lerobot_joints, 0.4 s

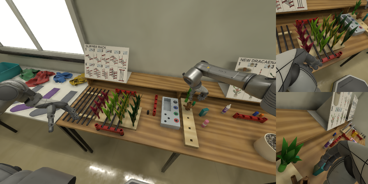R joints 77 42 -81 67 -122 92 -65, 723 -267 168, -1 1 -100, 30 -95 -1, 45, tips 14 20 134, 26 81 135, 6 81 135, -11 43 71. L joints -20 60 34 131 102 -96 34, 319 428 253, -49 -50 -71, -87 19 46, 104, tips 9 10 133, 25 -112 135, 7 -113 135, -11 -113 131. Torso joints 751. Base. Camera 136 20 714, 71 16 -69, 22 -98 0
{"right_j1.pos": 77.1, "right_j2.pos": 42.5, "right_j3.pos": -81.3, "right_j4.pos": 66.5, "right_j5.pos": -122.1, "right_j6.pos": 92.1, "right_j7.pos": -65.3, "right_grip.pos": 43, "right_thumb_x.pos": 13.6, "right_thumb_y.pos": 20.2, "right_thumb_z.pos": 134.1, "right_index_x.pos": 25.6, "right_index_y.pos": 81.3, "right_index_z.pos": 135.4, "right_middle_x.pos": 6.3, "right_middle_y.pos": 81.0, "right_middle_z.pos": 135.0, "right_ring_x.pos": -10.5, "right_ring_y.pos": 43.4, "right_ring_z.pos": 71.0, "left_j1.pos": -20.3, "left_j2.pos": 60.2, "left_j3.pos": 33.6, "left_j4.pos": 131.1, "left_j5.pos": 102.1, "left_j6.pos": -96.3, "left_j7.pos": 33.8, "left_grip.pos": 100, "left_thumb_x.pos": 8.8, "left_thumb_y.pos": 9.9, "left_thumb_z.pos": 133.1, "left_index_x.pos": 24.9, "left_index_y.pos": -112.5, "left_index_z.pos": 134.8, "left_middle_x.pos": 6.5, "left_middle_y.pos": -112.6, "left_middle_z.pos": 135.3, "left_ring_x.pos": -11.3, "left_ring_y.pos": -113.2, "left_ring_z.pos": 131.3, "t1.pos": 750.8, "forward.pos": 0.0, "left.pos": 0.0, "turn_left.pos": 0.0}

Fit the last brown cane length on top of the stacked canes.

{"right_j1.pos": 75.9, "right_j2.pos": 38.3, "right_j3.pos": -81.8, "right_j4.pos": 61.0, "right_j5.pos": -123.1, "right_j6.pos": 91.3, "right_j7.pos": -63.7, "right_grip.pos": 43, "right_thumb_x.pos": 13.1, "right_thumb_y.pos": 20.3, "right_thumb_z.pos": 134.0, "right_index_x.pos": 25.4, "right_index_y.pos": 80.6, "right_index_z.pos": 135.4, "right_middle_x.pos": 6.2, "right_middle_y.pos": 81.1, "right_middle_z.pos": 134.9, "right_ring_x.pos": -10.5, "right_ring_y.pos": 43.3, "right_ring_z.pos": 70.4, "left_j1.pos": -20.4, "left_j2.pos": 60.2, "left_j3.pos": 33.6, "left_j4.pos": 131.2, "left_j5.pos": 102.1, "left_j6.pos": -96.3, "left_j7.pos": 33.8, "left_grip.pos": 100, "left_thumb_x.pos": 8.8, "left_thumb_y.pos": 9.9, "left_thumb_z.pos": 133.1, "left_index_x.pos": 24.9, "left_index_y.pos": -112.5, "left_index_z.pos": 134.8, "left_middle_x.pos": 6.5, "left_middle_y.pos": -112.6, "left_middle_z.pos": 135.3, "left_ring_x.pos": -11.3, "left_ring_y.pos": -113.2, "left_ring_z.pos": 131.3, "t1.pos": 750.9, "forward.pos": 0.0, "left.pos": 0.2, "turn_left.pos": 0.0}
